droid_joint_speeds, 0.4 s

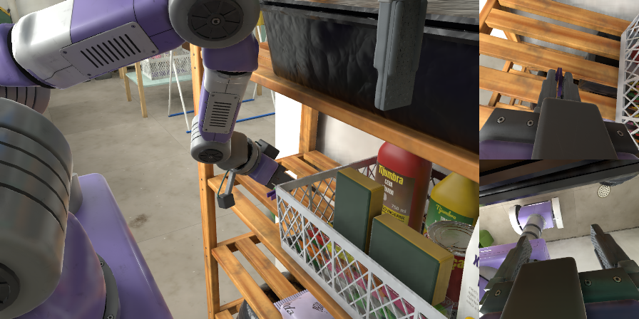R joints 15 -9 10 111 -19 76 -1, 315 -291 1222, 0 0 -100, 0 -100 0, 94. L joints -45 79 -55 129 -5 -51 45, 498 181 896, 75 10 -65, 10 -99 -4, 13. Torso joints 298. Camera 81 -453 1313, 40 81 -43, 89 -46 -4

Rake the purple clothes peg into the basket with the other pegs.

[0.00, 0.00, 0.00, 0.00, 0.00, 0.00, 0.00, 0.00, -0.16, 0.02, -0.11, 0.02, 0.00, -0.19, -0.16, 0.91, 0.000]
